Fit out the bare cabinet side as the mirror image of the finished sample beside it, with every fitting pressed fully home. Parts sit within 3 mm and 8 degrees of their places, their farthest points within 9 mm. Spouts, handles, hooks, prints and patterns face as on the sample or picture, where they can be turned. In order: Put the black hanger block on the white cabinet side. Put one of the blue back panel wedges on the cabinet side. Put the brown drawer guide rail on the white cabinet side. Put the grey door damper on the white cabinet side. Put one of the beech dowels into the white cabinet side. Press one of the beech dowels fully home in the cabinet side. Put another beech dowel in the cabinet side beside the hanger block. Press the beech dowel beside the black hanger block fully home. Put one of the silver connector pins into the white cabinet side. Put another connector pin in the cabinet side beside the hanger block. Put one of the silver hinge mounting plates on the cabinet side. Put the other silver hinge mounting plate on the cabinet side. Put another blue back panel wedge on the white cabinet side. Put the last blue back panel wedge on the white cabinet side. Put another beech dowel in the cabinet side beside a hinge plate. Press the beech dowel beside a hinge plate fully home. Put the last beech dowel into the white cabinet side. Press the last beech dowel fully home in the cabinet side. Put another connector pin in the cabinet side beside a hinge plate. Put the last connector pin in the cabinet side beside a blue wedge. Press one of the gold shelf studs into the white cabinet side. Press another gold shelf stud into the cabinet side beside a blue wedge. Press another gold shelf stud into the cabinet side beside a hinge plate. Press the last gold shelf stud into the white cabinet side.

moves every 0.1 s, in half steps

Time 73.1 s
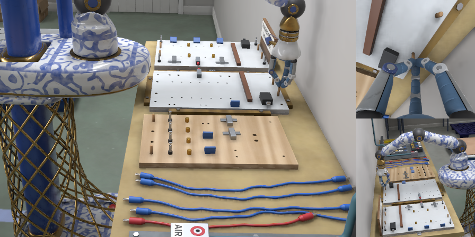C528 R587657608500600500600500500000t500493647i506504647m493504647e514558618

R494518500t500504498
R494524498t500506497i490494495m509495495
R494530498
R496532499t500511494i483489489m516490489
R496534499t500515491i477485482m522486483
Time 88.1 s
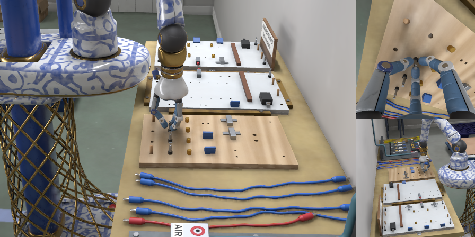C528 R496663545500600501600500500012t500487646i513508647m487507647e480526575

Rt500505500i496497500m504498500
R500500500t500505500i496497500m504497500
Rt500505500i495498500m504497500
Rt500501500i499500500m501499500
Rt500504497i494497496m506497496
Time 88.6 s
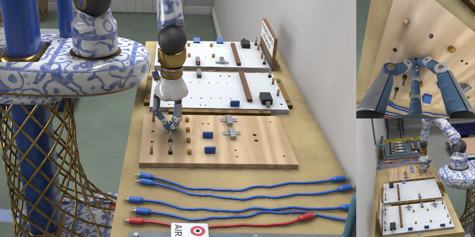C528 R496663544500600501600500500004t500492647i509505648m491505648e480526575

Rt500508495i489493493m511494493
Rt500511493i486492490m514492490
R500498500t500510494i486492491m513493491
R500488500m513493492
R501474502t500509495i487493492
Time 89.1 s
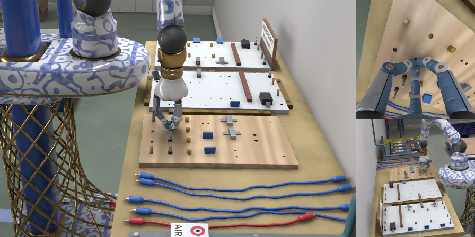C528 R496662544500600501600500500001t500493646i508504646m492504646e480526575

R507456504
R518444510499496502500
R545444524499488502500
R572456539500482500500
R590474548500478500500
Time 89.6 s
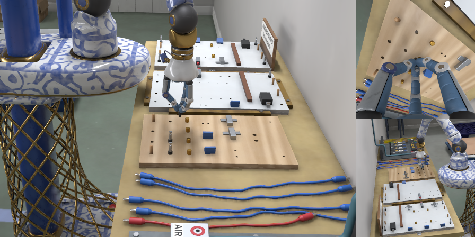C528 R505650549500600500600500507001t500493646i508504646m492504646e478520586

R597490552500476500500
R601498554500476500500
R603500554500478500500
R603500554501478498500
R600500555501476498500
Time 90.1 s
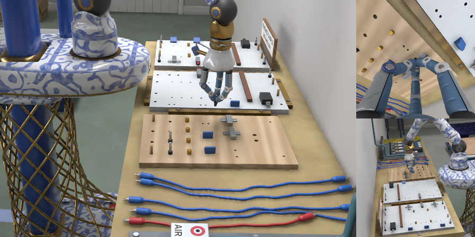C528 R532648563499600500596501528001t500493646i508504646m492504646e488525594

R601500554501476498500e544532528
R601500554501476498500
R603500554501478498500
R601500554501478498500
R601500554501478498500
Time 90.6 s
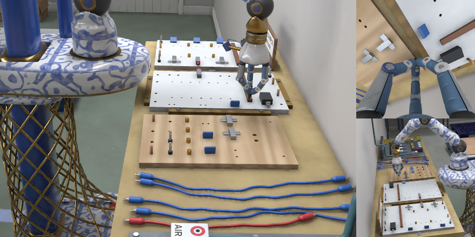C528 R558648577499600500588501547001t500493646i508504646m492504646e499535601

R601502554501476498500
R595504552501476498500
R587508545501476498500
R569518535501478498500
R549530525501478498500
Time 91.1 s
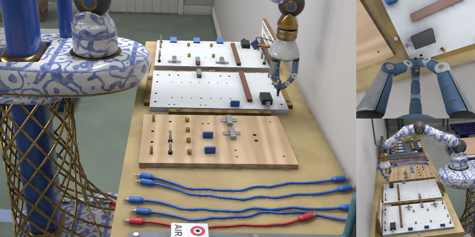C528 R581650590499600500576501565001t500493646i508504646m492504646e511551604

R527532514501484498500
R509528505501492498500
R500516500
hold
hold
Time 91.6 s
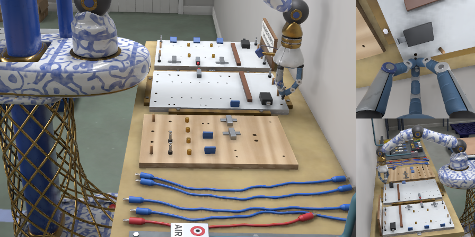C528 R585656592500600500571500570001t500493646i508504646m492504646e514557604

hold
R497512497506500494500
R495522496511500491500
R495520494509500492500
R498512499
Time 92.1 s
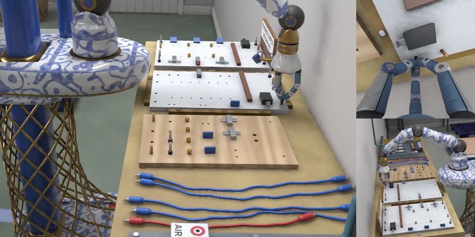C528 R584660591504600505571494570001t500493646i508504646m492504646e513556601

R500510500i486494492m514494492
R500512500
R500512500
R500512500
hold
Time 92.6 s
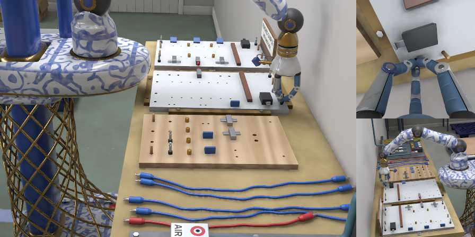C528 R584662591505600505571493570001t500493645i508505646m492505646e513557600

hold
hold
R500508500
R500512500
R498518499
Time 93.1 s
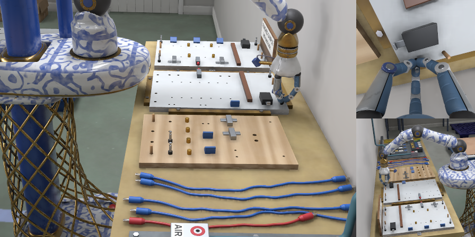C528 R585662591505600505571493570001t500493645i508505646m492505646e513557600

R498524499
R500528500
R500530500i487493492m513492492
R500532500
hold
hold
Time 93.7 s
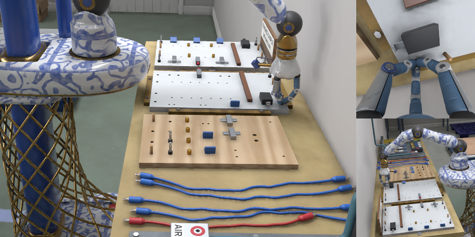C528 R584664591506600505571492570000t500494645i509504645m493504645e514558600

R500514500t500504498i493496497m506496497
R500498500t500500501i499500500m500500501
R500496500t500499500i501500500m499500500
R500496500t500498499i501501499m499501499
R500486500t500498499i501501499m499501499
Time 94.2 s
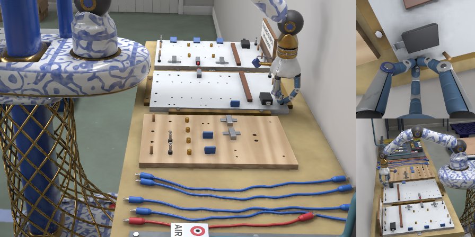C528 R584663591504600505571493570005t500491645i511506645m491506646e514557600

R500472500t500497499i502501499m498501499
R497462497t500490501i508505501m492504501
R496460493500502500500t500484501i513508501m487507501
R491464483499514502500t500481501i516510501m484509501
R487470473499526504500t500486501i511507501e490482505
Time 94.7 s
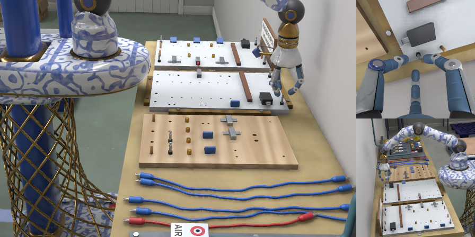C528 R583654589504600505575494565038t500473646i525514646m477513646e511552600

R483480466499534504500m492505501
R483486466499536504500
R481492461499536504500m498501500
R481496459499534504500t500499500
R481498459499534504500
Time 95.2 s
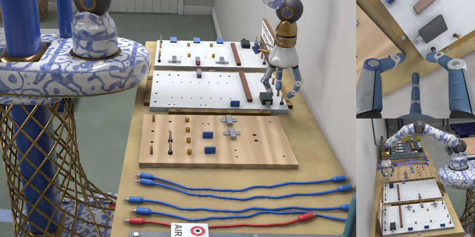C528 R578651579502600503592497539049t500468647i528516647m472516646e509549599

R481500461497536503500
R481502461497536503500
R482504463497534503500
R487510469498534501500
R490516478498532501500
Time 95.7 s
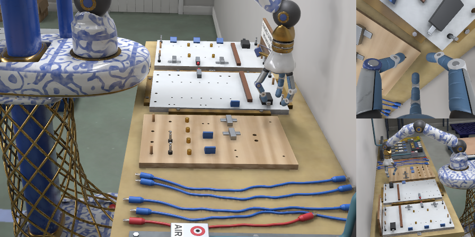C528 R574653569501600500600499508049t500467647i528516647m472516646e509549598

R493512488499520502500
R497506495499508502500
hold
R499500502
hold
hold
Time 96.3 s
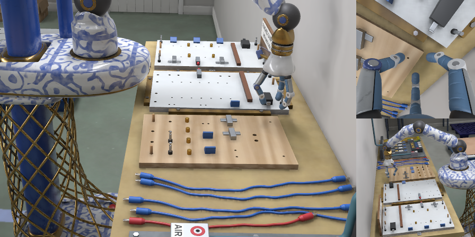C528 R573654568500600500600500501049t500467647i528516647m472516646e509550598

B496499500
B485497500
B469494500
B455492500
B447490501
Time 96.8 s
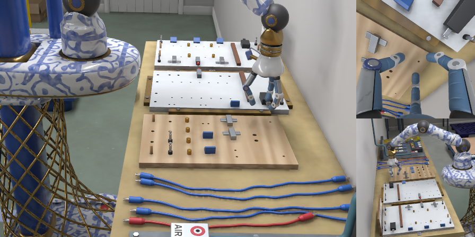C528 R562654566500600500600500501049t500467647i528516647m472516646e498550596

B447490501
B453491501
B465493500
B481496500
hold
